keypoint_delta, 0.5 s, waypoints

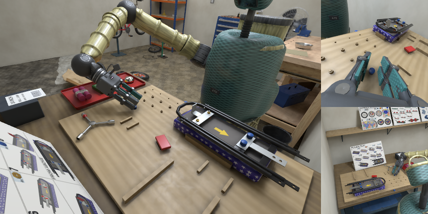R -91 361 571, 83 53 -19, -23 1 -97, 30. Camera 415, 3 56 83, 100 -5 0

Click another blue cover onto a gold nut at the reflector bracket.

R547459489408587521407587522
